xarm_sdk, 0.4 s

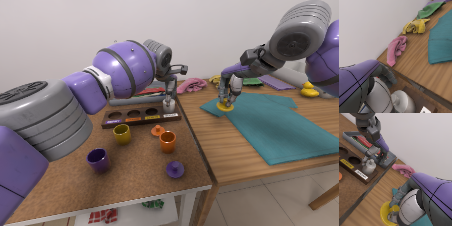R 539 -262 152, 3 0 -100, 100 4 3, 8, tips 15 33 124, 22 56 125, 4 56 126, -12 51 122. L 709 -123 84, 2 -1 -100, -90 44 -2, 68, tips 14 -5 125, 21 -88 126, 4 -88 126, -13 -88 121. Base. Head -11 35. Camera 213 -17 367, 80 -16 -58, -20 -98 0
right.set_servo_cartesian([538.9, -262.5, 152.4, 178.4, 0.2, 92.4])
right.set_gripper_position(70)
right.move_thumb(15.4, 33.5, 124.4)
right.move_index(21.9, 56.4, 125.5)
right.move_middle(4.2, 56.4, 125.8)
right.move_ring(-12.5, 50.6, 121.6)
left.set_servo_cartesian([709.0, -123.4, 84.1, -178.7, -0.1, -116.1])
left.set_gripper_position(606)
left.move_thumb(14.5, -4.6, 124.5)
left.move_index(20.7, -88.0, 125.7)
left.move_middle(3.9, -88.0, 125.5)
left.move_ring(-12.5, -88.4, 121.3)
base.move(0.0, 0.0, 0.0)
head.move(-11.4, 35.4)

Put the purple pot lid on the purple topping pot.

right.set_servo_cartesian([538.9, -262.4, 152.6, 178.4, 0.2, 92.4])
right.set_gripper_position(0)
right.move_thumb(17.9, 43.6, 121.4)
right.move_index(20.8, 47.4, 122.1)
right.move_middle(4.4, 54.0, 124.9)
right.move_ring(-12.5, 50.4, 121.6)
left.set_servo_cartesian([694.5, -119.9, 116.9, -178.8, -0.2, -116.1])
left.set_gripper_position(610)
left.move_thumb(14.6, -4.7, 124.5)
left.move_index(20.7, -88.2, 125.7)
left.move_middle(3.9, -88.2, 125.6)
left.move_ring(-12.5, -88.6, 121.3)
base.move(0.2, 0.1, 0.0)
